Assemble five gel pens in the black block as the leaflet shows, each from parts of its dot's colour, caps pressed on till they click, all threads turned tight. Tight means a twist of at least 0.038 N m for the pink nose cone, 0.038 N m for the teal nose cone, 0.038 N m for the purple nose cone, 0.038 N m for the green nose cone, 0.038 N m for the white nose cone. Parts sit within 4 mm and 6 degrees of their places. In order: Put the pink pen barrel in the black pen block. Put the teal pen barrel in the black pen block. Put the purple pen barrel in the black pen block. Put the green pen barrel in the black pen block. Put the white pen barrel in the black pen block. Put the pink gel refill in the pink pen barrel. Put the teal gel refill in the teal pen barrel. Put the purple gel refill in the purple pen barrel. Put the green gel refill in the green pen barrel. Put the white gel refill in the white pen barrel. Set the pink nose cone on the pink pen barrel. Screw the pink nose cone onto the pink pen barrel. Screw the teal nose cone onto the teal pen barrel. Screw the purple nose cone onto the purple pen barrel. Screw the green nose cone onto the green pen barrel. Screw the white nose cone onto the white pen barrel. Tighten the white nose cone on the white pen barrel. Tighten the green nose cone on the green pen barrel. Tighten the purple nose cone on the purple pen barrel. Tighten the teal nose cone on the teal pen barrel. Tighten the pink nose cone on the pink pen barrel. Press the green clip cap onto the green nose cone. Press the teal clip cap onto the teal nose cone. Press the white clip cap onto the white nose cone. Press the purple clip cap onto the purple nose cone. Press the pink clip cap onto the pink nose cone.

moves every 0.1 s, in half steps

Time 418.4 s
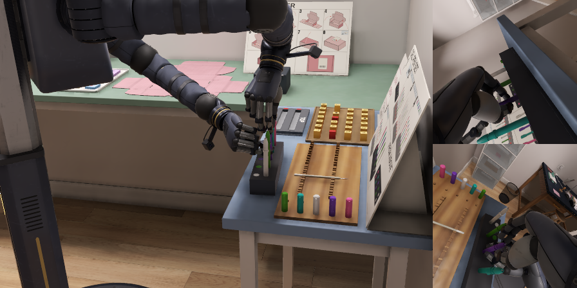C523 R529622561500600500456500410020t516529624i524564625m506564625r490541566l479539559e522544516 L528638561592526472529499596000t515464624i516444625m507455562r490457556l478458551e443601656

hold
R501500502t499503500i500498500m500498500
R503500501t499505500i500495500m500495500
Rt500505500
Rt500505500i500495500m500495500
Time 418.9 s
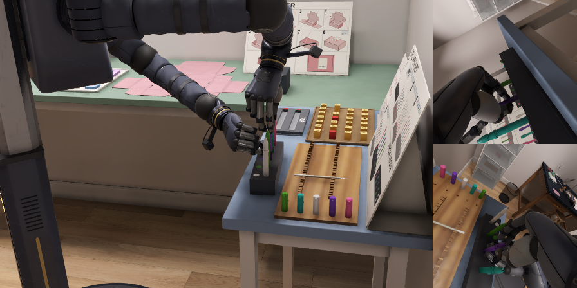C523 R529622561500600500456500410012t515533625i524561625m506560625r490541566l479539559e522544516 L528638561592526472529499596000t515464624i516444625m507455562r490457556l478458551e443601656

Rt500505500i500495500m500495500
Rt500505500i500495500m500495500
Rt500503500i500495500m500495500
Rt500500499i500495500m500500499 Lt502483494
Rt500505499i499499500m500498499
